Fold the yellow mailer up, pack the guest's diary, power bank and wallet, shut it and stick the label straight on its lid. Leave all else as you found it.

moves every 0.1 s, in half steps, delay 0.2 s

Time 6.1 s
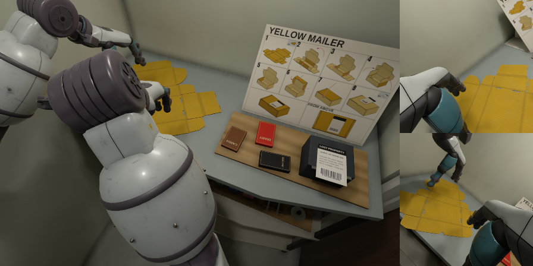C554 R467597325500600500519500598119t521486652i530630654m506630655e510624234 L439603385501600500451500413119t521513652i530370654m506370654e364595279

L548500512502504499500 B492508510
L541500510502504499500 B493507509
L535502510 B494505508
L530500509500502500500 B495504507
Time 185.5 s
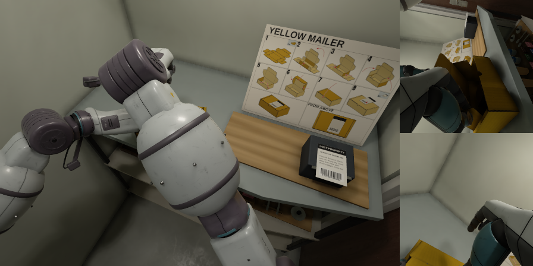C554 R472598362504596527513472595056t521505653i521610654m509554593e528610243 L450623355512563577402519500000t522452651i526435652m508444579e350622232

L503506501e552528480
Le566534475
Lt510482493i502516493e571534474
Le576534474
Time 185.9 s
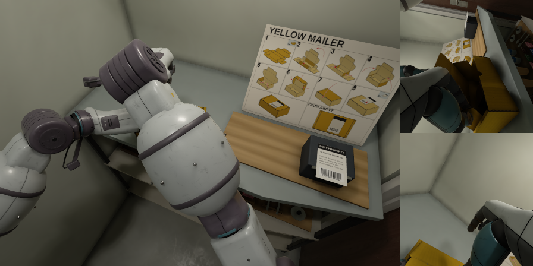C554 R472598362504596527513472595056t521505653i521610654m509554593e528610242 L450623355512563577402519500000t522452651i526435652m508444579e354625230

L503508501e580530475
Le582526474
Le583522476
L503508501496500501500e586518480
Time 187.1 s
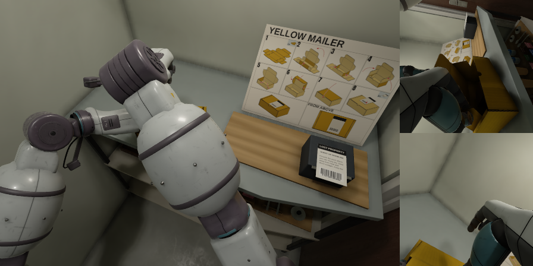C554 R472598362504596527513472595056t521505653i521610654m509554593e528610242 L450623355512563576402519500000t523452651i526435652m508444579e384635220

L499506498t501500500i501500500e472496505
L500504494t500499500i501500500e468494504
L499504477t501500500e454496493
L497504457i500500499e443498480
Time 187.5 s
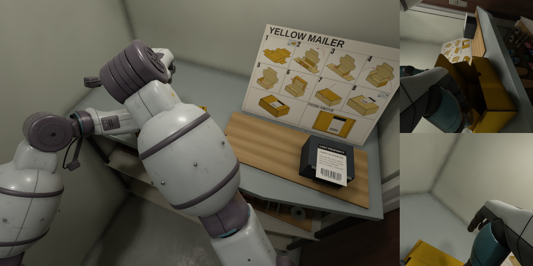C554 R472598362504596527513472595056t521505653i521610654m509554593e528610242 L450623355512564576402518499000t522454652i526434653m509444579e380635221

L492502442t501501499i499498500e450504461
L484500436t501498499i499500500e464508451
L456496445e454504452
L422492464496502501500t500501501i500499501m500502504e432494469
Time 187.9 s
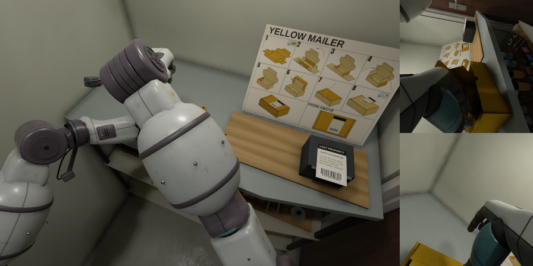C554 R472598362504596527513472595056t521506653i521610654m509554593e528610242 L449623346512564576402519499000t523455652i526433652m509444579e371634217

L413480502487508506500t499503502i499496502m500503506e425472530
L424472538476514512500t499504502i499494502m500501510e436454589
Rt500498500 L447468573468516512500t499503501i499495501e464440633
L468478592465514509500m500500505e490434643
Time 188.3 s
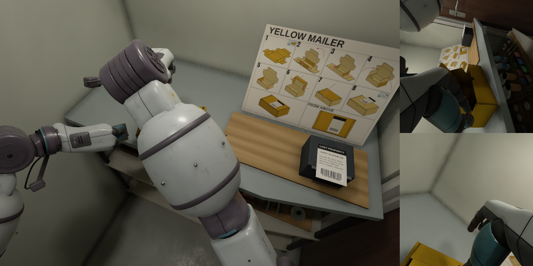C554 R472598362504596527513472595055t521507653i521610654m509554593e528610242 L435621340513568572401516502000t523456653i525430654m509447583e359633212

L490482608463512501500t499501500i499498500m500500503e519432647
Rt500498500 L505486616463510497500m500500503e539426645
L522490612465508496500e555424638
L538494603468508497500m500499502e566422626
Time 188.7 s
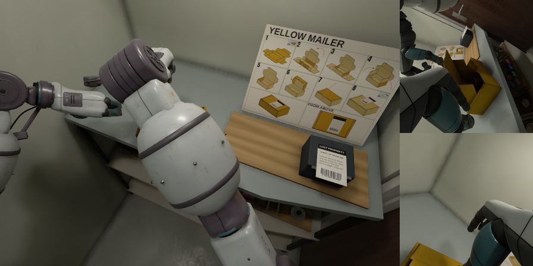C554 R472598362504596527513473595056t522506653i521610654m509554593e528610242 L430617361517585550401515509001t522458653i524426655m509446591e358617246

L561502588471508501500
L581508578475506501500
L593510570478506503500
L595518565480506504500
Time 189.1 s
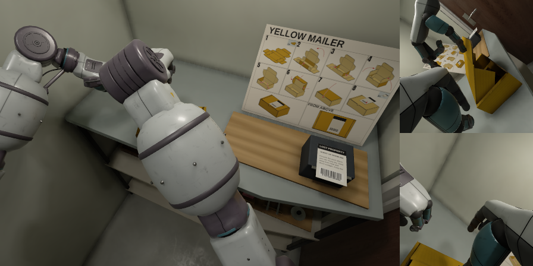C554 R472598362504596527513473595056t522505653i521610654m509554593e528610243 L439617377520593531402518511002t521458653i524426655m509446593e368606264

Rt499498500 L591534543482506503500
L579558517486504502500
L549576495
L519574488
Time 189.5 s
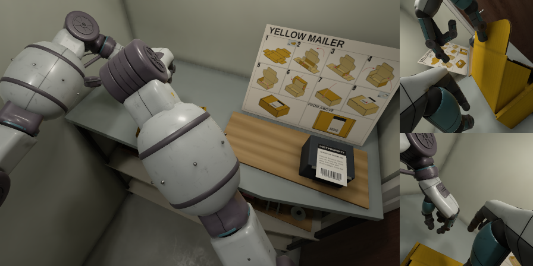C554 R472598362504596527513472595057t522505653i521610654m509554593e528610243 L457622387520597516403518513002t521458653i524426655m509445593e387589281

Rt499499500 L499548490503498501500
L499520496
Rt500499500
L502502499
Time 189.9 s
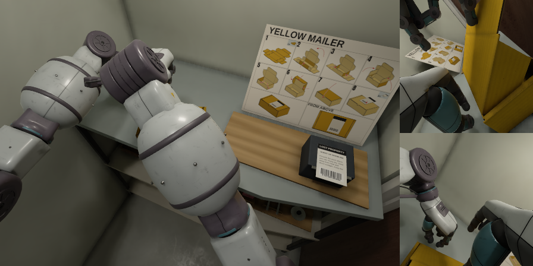C554 R472598362504596527513472595057t521505653i521610654m509554593e528610243 L461635386519597515402517513002t521458653i524426655m509445593e392590280

hold
hold
hold
Rt501500500 L498498501
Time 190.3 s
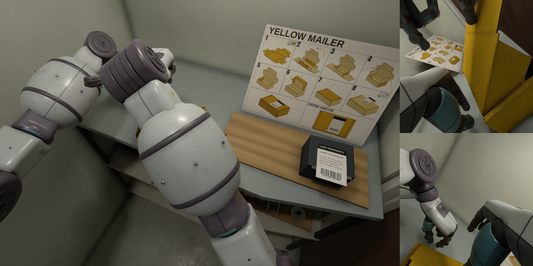C554 R472598362504596527513473595057t521505653i521610654m509554593e528610243 L462635386519597515402517513002t521458653i524426655m509445593e392590280

Rt501500500
hold
hold
R506500500494490500500
R512504498488480502500
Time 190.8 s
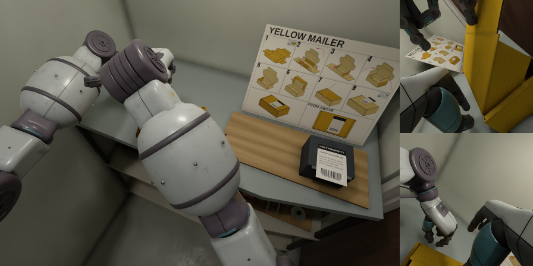C554 R472598362504596527513472595057t522505653i521610654m509554593e528610242 L461634386519597515402517513002t521458653i524426655m509445593e392590280

R512522486486484502500t499499500
R507546469484492503500
R500560458482498502500
R498558461481500500500 L499498498
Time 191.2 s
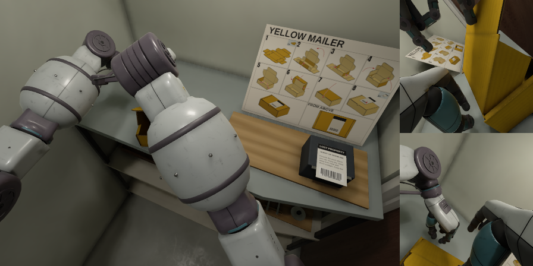C554 R473599361501598522505478597055t522506654i521610654m509554593e531608243 L461634386519597515402517513002t521458653i524426655m509445593e392590280

R496560466479500500500t499498499 L497498490500498500500
R497566471475500501500t499497499 L497502478500494500500
R498568473473500502500 L497504470500492500500
R499564477475500501500 L497500471500494500500
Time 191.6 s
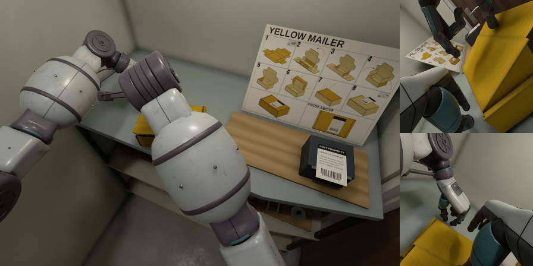C554 R473611353501600509504491600055t521507653i521610654m509554593e531612238 L461634385519597515402517512002t521458653i524426655m509445593e392591279

R500540485484500501500 L497498482500496500500
R500516494t500498500
R500502500
hold
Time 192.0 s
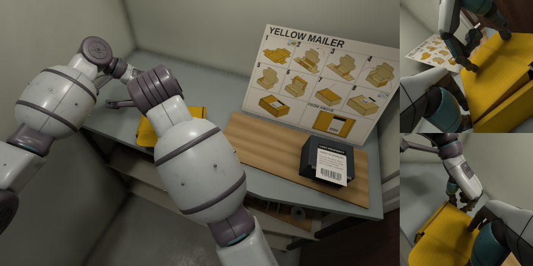C554 R473623348500600493504507600057t521505653i521610654m509554593e529614237 L461634380518597516402517508002t521458653i524426655m509445593e388598274

hold
Rt500500501 Li500500501
R500502500502500499500t500501501
R502510493515500500500 L499500498
R504518486529500497500e530528442 L499500496
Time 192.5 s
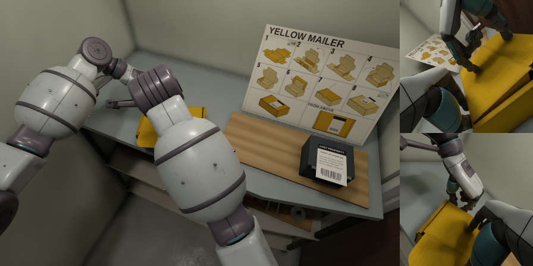C554 R473623348500600492504508600058t521504653i521610654m509554593e529614237 L461634380518597516402517508002t521458653i524425655m509445593e388598274

R504524480539500498500t501502500e537538424 L498502494
R502520480541500498500 L500498494i500500499
R501524483539500498500t500502500
R500524485537500499500
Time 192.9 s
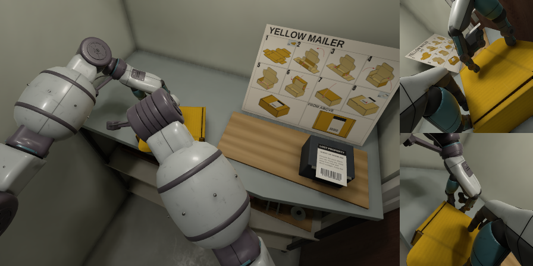C554 R473626346501599511504489599057t522504654i521610654m509554593e533618229 L460634380518597516402517508002t521458653i524425656m509445593e388598274

R499524484533500498500
R500520479527500498500
R500514479525500499500
R500514479523500499500
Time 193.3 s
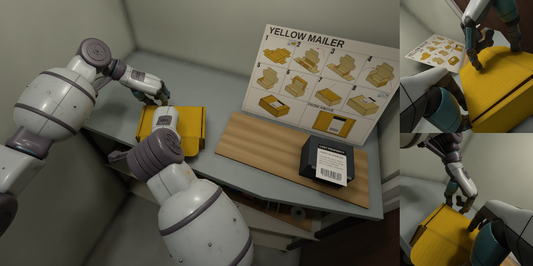C554 R473629344502594533504467594056t521506654i521610654m509554593e537624215 L460634379518597516402517508002t521458653i524425655m509445593e388599273

Rt500499499
R499508496508500500500
hold
R499504503504500499500t500499500
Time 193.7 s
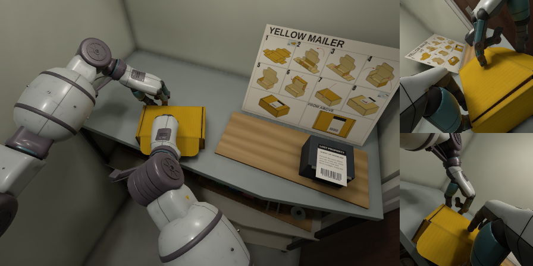C554 R473631341502590543504457590055t521506653i521610654m509554593e538628205 L460634379518597516402517508002t521458653i524425655m509445593e388599273

R502492506512500498500 Li500500501
R501482510521500500500
R503476516523500499500
R500474521521500500500t501503501 Li500501500
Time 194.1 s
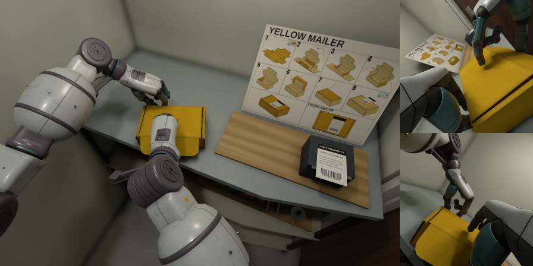C554 R473630341503588548504452588059t521503653i521610654m509554593e538628204 L460634379518597516402517508002t521458653i524425655m509445593e388599273

R502472527518500498500e497498503
R500472527515500500500t502509501e497496511
R501472531511500501500t503513501 Li500499499
R501480529506500500500t502510501
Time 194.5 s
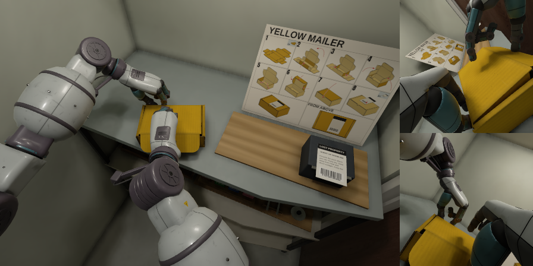C554 R473624345503581558503442581065t520497653i521610654m509554593e537629202 L460634380518597516402517507002t521458653i524426655m509445593e388599273

R503480530t502508501
R501482531t502508500
R503490522t501507500
Rt500503500 Li500499501
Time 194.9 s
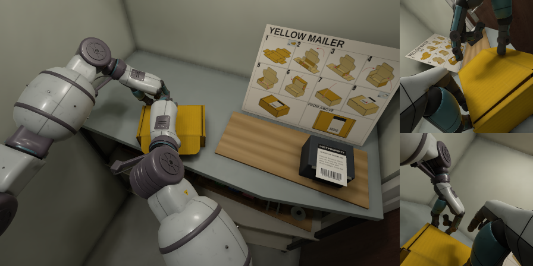C554 R473619351503580560503440580056t522506653i521610654m509554593e536628207 L460634379518597516402517507001t521458653i524427654m509445593e388599273

Rt501504500
R501500504 Li500499501
Rt500503500 Li500499500
R503500501496502501500 L502502499500498500500
R505502494482506502500t500504501 L504502499500496500500
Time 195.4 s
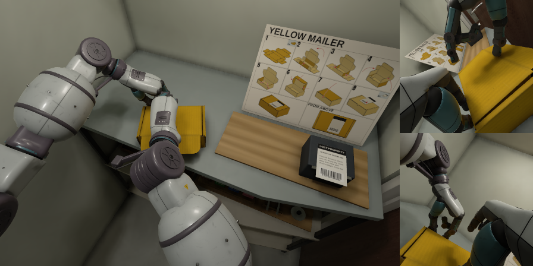C554 R473618353503580560503440580056t522506653i521610654m509554593e536627209 L460634379518597516402517508002t521458653i524425655m509445593e388599273

R507502489470510503500 L506500498500494500500
R506502486463508503500e495482544 L506500498500492500500
R504506486461506504500t499499500e494480548 L504502499
R503510491461504504500t499498500e493478550 L501502497500496500500
